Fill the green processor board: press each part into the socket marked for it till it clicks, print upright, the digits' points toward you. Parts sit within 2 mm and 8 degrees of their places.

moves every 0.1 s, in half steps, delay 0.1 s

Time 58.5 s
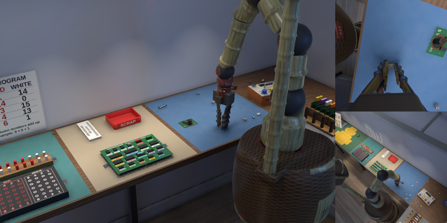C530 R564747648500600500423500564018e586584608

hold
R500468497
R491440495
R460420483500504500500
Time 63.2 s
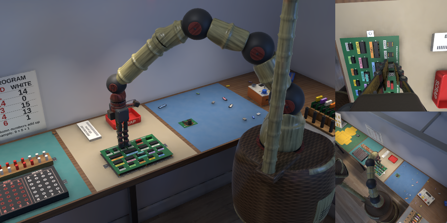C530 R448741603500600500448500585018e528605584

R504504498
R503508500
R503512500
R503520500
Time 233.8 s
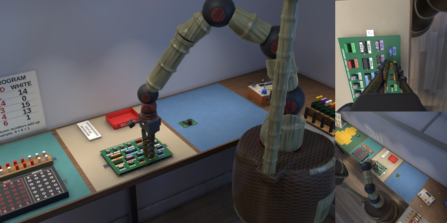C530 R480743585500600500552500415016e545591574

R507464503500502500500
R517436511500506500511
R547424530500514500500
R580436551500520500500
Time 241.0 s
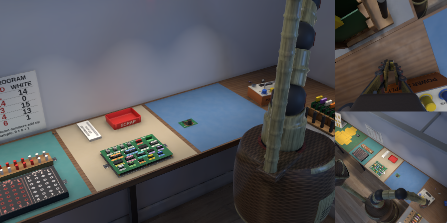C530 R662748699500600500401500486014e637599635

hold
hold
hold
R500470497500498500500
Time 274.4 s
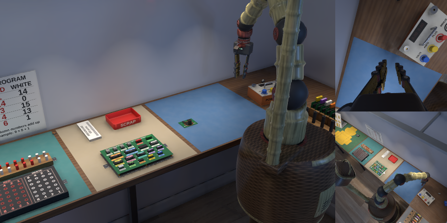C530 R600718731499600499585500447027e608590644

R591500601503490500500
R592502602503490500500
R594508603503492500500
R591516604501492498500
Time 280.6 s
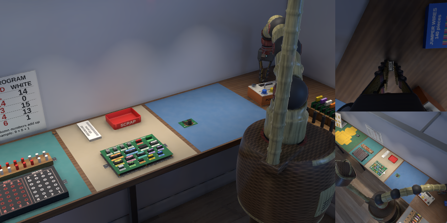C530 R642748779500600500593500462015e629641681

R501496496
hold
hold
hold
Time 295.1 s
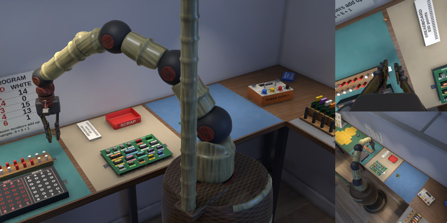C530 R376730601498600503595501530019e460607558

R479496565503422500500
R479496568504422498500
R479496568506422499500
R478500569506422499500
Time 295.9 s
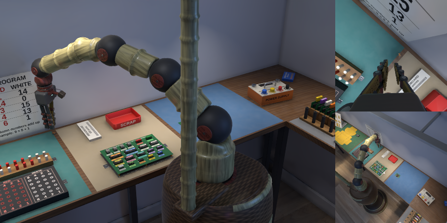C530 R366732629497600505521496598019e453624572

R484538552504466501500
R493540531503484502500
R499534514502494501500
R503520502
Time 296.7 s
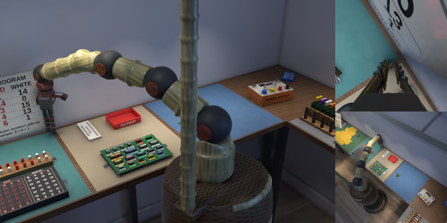C530 R363742639496600506500494600019e449640579

hold
hold
R504496498
R505496497
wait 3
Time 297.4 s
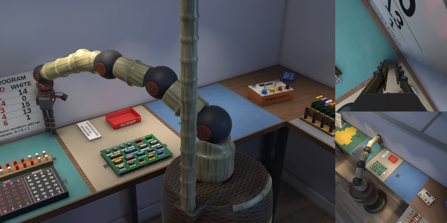C530 R363742638496600506500494600019e449640579

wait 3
R507506501498500499500
R512516502497500498500
R512522502
R506518502
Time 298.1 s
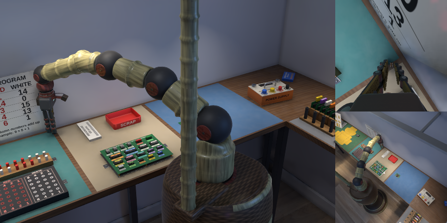C530 R364744638498600504500496600019e449642579

R506512499
R506506499
hold
hold
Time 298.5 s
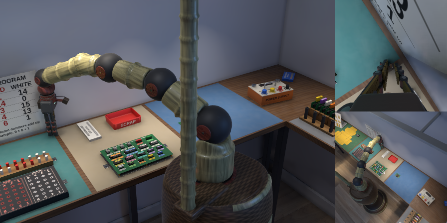C530 R364748639498600504500496600019e449644580

R504496498500500500481
hold
hold
hold
hold
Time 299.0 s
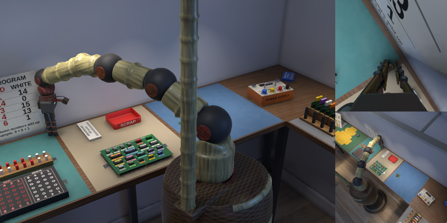C530 R364748639498600504500496600017e449644580

hold
hold
hold
hold
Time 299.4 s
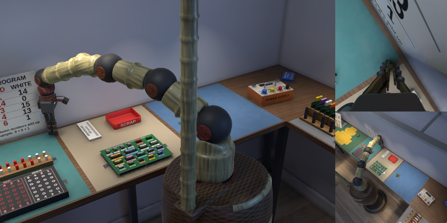C530 R364748639498600504500496600007e449644580

hold
hold
hold
R506470499500502500500
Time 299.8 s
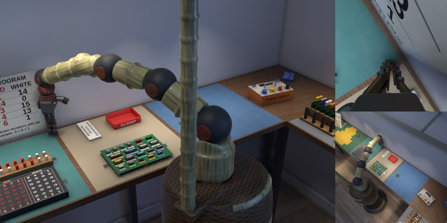C530 R364748639498600504500496600006e449644580

R511442496499508502500
R534418483499524502500
R562420467497542500500
R585436455497556500500
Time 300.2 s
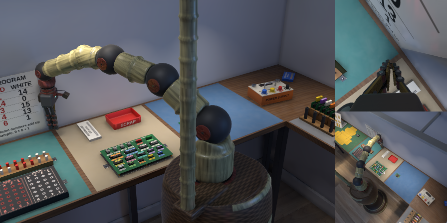C530 R368738637497600504510496599006e451635578

R595458448496562499500
R599480446497564498500
R595490448497566498500
R594496450497568498500
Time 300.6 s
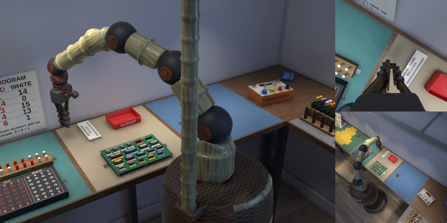C530 R386730626498600504551498586006e463613572

R594496450496570499500
R594496450496572499500
R595496448497574498500
R594498450497574498500
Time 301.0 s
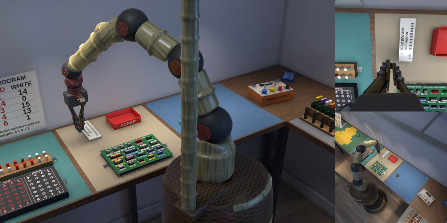C530 R404730616499600502585499552006e473600566

R591496450497574498500
R590496452497574498500
R593496451498574496500
R594498450498574496500
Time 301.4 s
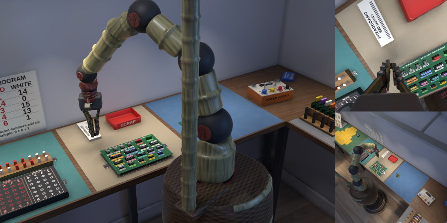C530 R422730606501600501600499503006e483591560

R594496450498572496500
R595496448498570496500
R598496448500570497500
R599498446500566497500
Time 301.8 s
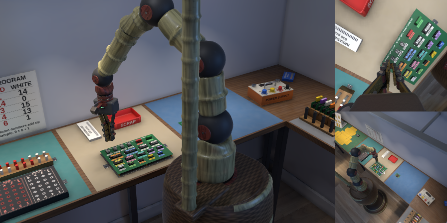C530 R440730595503600499589497455006e494584554

R598498448500562497500
R594502450498554496500
R589508453500548497500
R577518459500534497500
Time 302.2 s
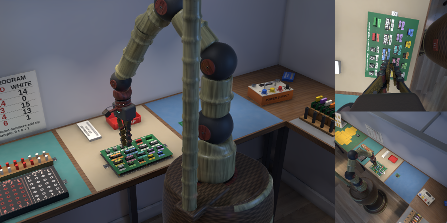C530 R459730585503600498564496423006e505578547

R561528469500520497500
R538532482500508497500
R519532492
R507522498
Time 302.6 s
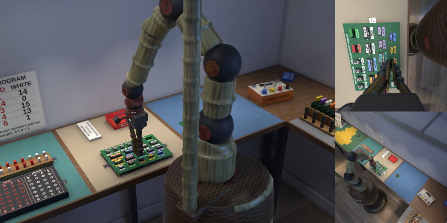C530 R470736579504600498553496415006e509578545

R504512498500500500500
R503502500
hold
hold
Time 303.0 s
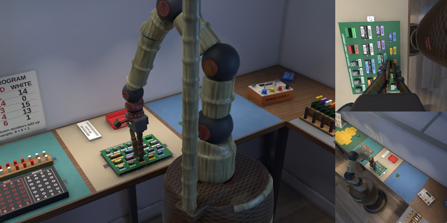C530 R470739579505600498553495415006e507580547

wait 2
R500498500
hold
R502498501
hold
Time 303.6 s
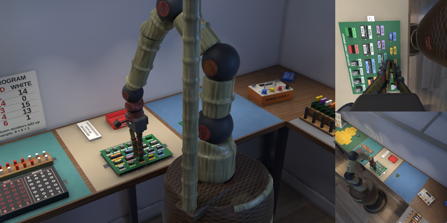C530 R470739579505600498553495415006e507580547

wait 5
R505500497
R508504496502502501500
R508506496
R506506499
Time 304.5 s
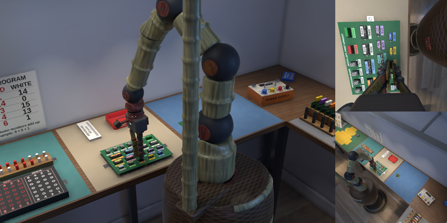C530 R470740579505600498552496415006e507580547

R503506500
R503506500
R503506500
R503506500
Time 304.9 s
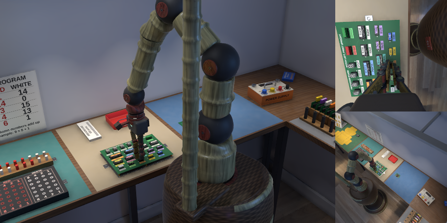C530 R471742579504600498552496415006e506581547

R503508500
R503510500
R503514500
R503518500
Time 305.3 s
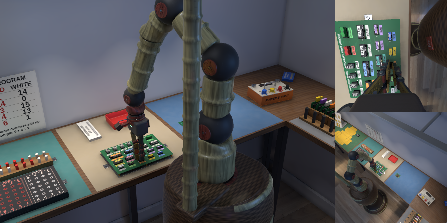C530 R471743579504600498552496415006e505581548

R503524500
R502524501
R502518501
R502508501
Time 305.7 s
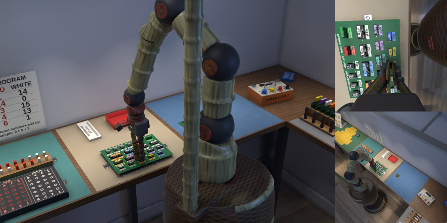C530 R471743578504600498552496415006e504582549

R503502500
R503496500
R502492501
hold
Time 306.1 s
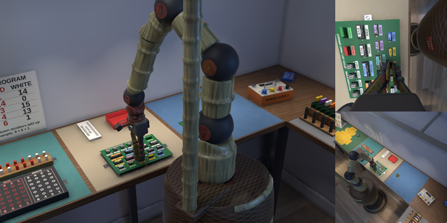C530 R471743578505600498552496415006e505582548

R502490501
hold
hold
R502494501
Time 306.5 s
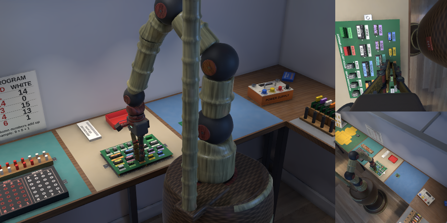C530 R471743578504600498552496415006e505581548

R502496501500500500510
R502498501
hold
hold
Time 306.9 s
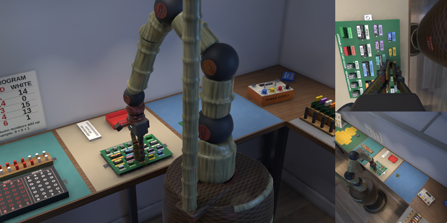C530 R471743579504600498552496415009e505581548

hold
hold
R504492498
R504470498
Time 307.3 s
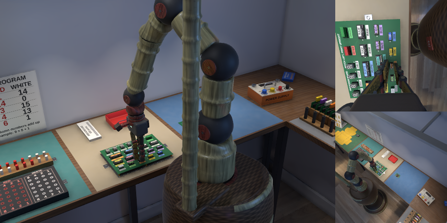C530 R471743579504600498552496415016e505581548

R503442500499500502540
R506414502500500503540
R513398503500500503540
R525392507502500504540
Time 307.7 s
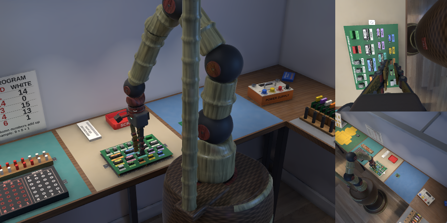C530 R471731579503600498552497415016e512576543

R538400513502500504540
R558426521502500501540
R571454526500500500540
R576480527500500500540
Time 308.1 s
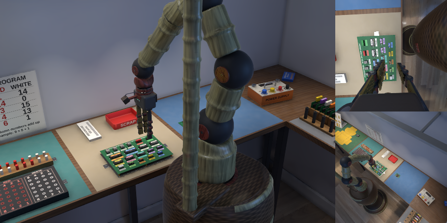C530 R480714581500600500552500415043e528569531

R568492524500500500532
R552498518
R538498513
R524498509
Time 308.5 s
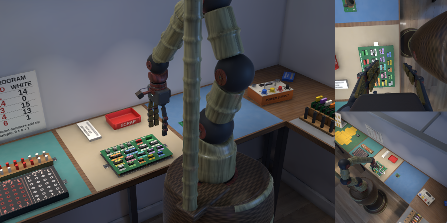C530 R491712586499600499552500415079e533568527

R515498504
hold
hold
R503498500
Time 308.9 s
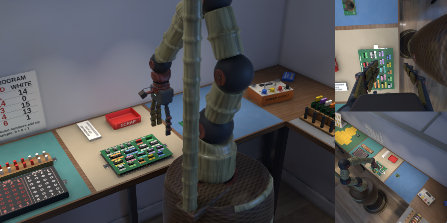C530 R494712586500600500552500415080e534568526

hold
hold
hold
hold
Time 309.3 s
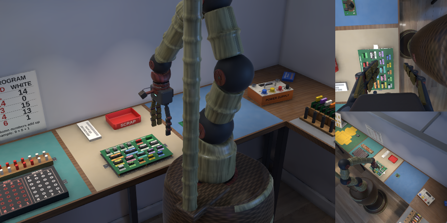C530 R494712586500600500552500415080e534568527

hold
hold
hold
hold
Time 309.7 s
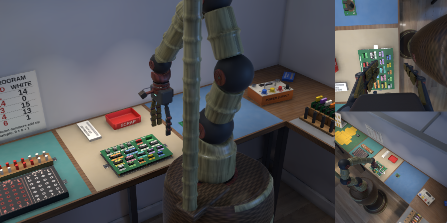C530 R494712586500600500552500415080e534568527

done
